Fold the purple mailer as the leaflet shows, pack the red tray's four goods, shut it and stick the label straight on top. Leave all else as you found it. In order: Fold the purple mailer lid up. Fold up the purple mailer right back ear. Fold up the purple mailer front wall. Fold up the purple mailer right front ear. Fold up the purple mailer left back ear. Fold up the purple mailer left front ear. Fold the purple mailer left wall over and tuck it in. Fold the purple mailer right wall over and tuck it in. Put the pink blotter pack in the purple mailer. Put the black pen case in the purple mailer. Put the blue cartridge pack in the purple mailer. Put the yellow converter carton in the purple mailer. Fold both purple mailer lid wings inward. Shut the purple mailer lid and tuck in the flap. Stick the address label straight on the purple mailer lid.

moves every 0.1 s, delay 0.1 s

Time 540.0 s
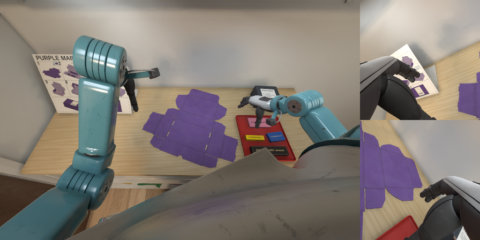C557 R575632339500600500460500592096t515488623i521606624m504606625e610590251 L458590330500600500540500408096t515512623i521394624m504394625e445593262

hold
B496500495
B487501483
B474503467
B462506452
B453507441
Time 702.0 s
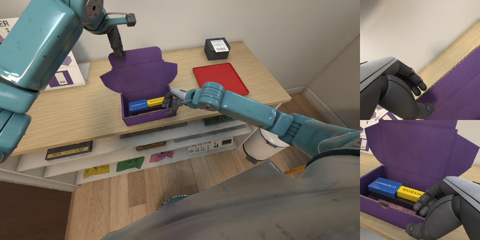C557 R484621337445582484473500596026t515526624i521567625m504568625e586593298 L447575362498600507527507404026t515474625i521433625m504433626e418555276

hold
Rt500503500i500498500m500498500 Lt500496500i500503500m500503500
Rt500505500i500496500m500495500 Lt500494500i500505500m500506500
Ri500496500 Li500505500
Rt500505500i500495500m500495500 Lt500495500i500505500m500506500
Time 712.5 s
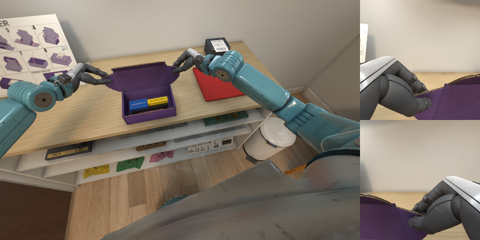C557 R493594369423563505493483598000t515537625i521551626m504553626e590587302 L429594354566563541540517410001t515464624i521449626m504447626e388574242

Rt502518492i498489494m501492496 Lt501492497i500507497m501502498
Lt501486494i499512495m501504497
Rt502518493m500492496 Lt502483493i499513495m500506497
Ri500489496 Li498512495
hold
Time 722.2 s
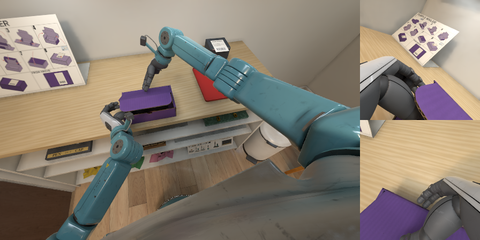C557 R461613361462561431470563572067t516506624i521587625m504588625e536568322 L441612335511534593599500489026t515474624i521432625m504433625e431611224

L502498488
Rt498502500 L504496478e496502485
L505496474e495502481
L505495472e497502479
L507493464e498503473
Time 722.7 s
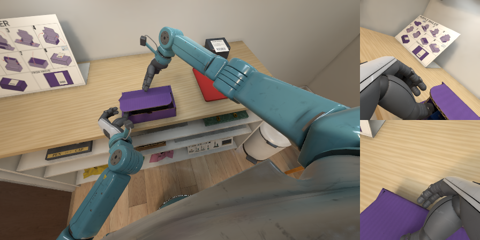C557 R461613361462561431470563572066t515506624i521587625m504588625e535568322 L443610324511534593599500489026t515474624i521432625m504432625e429612216

L511489460500501500500e498502469
L516486469500507500500e493499476
L521483481500513500500t500501500e487496486
L524482490500517500500e483495495
L525482494500520500500m500499500
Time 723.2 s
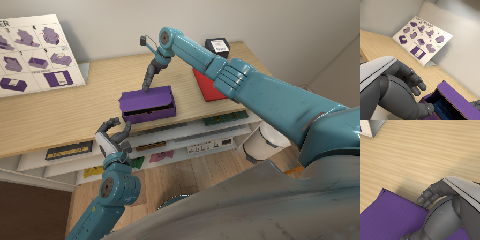C557 R461613361462561431470563572066t515506624i521587625m504588625e535568322 L453602310526534590596500473027t515474624i521432625m504432625e425611206

L525481496500520500500
L526481495500520500500t500501500i500499500
L526481495500520500500
L524482500500518500500e483493517
L521482515500511500500e497497532
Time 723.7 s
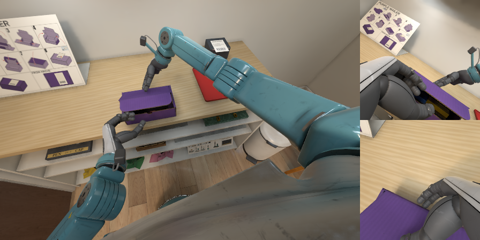C557 R461613361462561431470563572066t515506624i521587625m504588625e535568322 L468593308555535576581500441029t515475624i521431625m504432625e416608210

L518486531e511500540
L513496539e515500537
L508504536e512499527
Rt498502501 L503505521e506499514
hold
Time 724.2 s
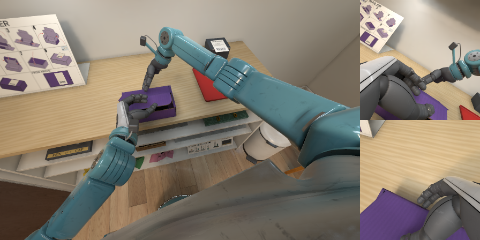C557 R461613361462561431471563572067t515506624i521587625m504588625e535568322 L474590324558535574579500438029t515475624i521431625m504432625e421608226

L500500501
hold
Rt497502499 L500502500
L500509498
L500517497
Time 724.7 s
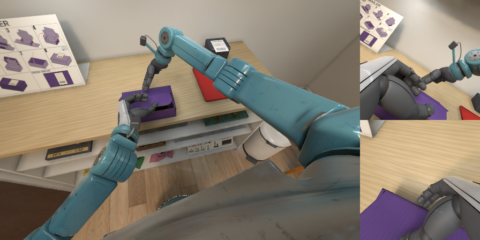C557 R461613361462561431470563572066t515506625i521587625m504588625e535568322 L474592324558535574579500438029t515475624i521431625m504432625e421608225

L500520498501500501500
L500520500502501502500
L500519502503501505500e498501493
L499519504505500507500e498501495
Rt499501500 L498518508506501508500m500498501
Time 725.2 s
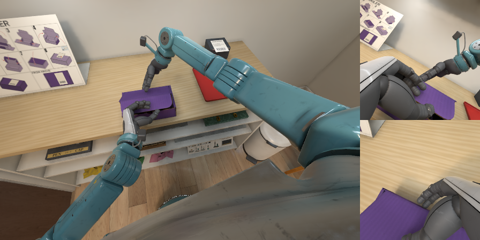C557 R461613361462561431471563572065t513508624i521587625m504588625e536568322 L474602324556535575578508438028t515475624i521431625m504434624e421609220

Rt501500500 L498518511507502509500
Rt502499500m500499500 L497516512507503510500m500496502
Rt502498500 L496515512507504511500m500494503
R500501499501500500500 L495514513507505513500m500493503
R499502498502499500500m499495500 L496513512506505512500m500492503
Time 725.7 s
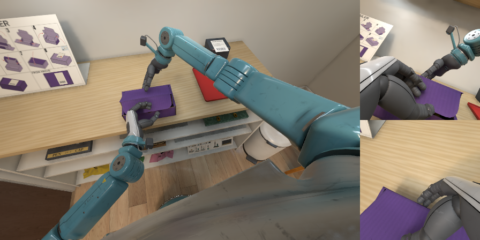C557 R461613362461562432470561573068t515507624i521587625m505591625e536568322 L472610329554536576570531436027t515475624i521431625m505435625e420609220

R499503496505498499500 L497512507504503508500m500492502
R500504495509498499500m499494500 L499513501
R500505494512498499500 L500513498m499494501e501501497
R500505494512498499500m499494500 L499511497
R500506494509498500500 L498505494m498495501
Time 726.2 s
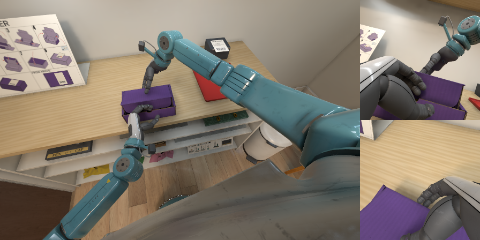C557 R461614360464574443469548582067t516506624i521587625m504589625e543573322 L472616329553537576566539435029t515475624i521431625m505431626e420609219

R500506495506498500500m500495500 L499500489
R501507496506499500500 L499497487
R500507496506500500500 L499496487m500498500
R501507496505500500500t497503500 L494494488m501503499
R501507497503499500500 L489492490m501504499
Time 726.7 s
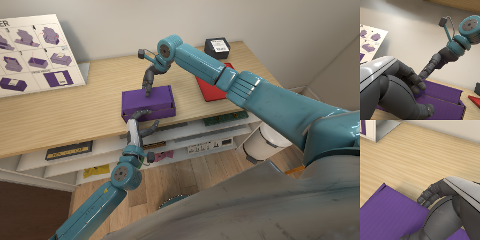C557 R461616359464579451467539586068t517504624i521587625m504586625e547576321 L471615323553537576566538435031t515475624i521431625m503427626e418609213

R500508497503499500500t497504501 L487491491m501504499
R500508497503500499500m500499500 L487491491
R500508497503500499500t496505500 L487491491
R501509498503499500500m499499500 L487492492e484492494
R501508498503499500500t498503500i500497500m500498500 L487491492
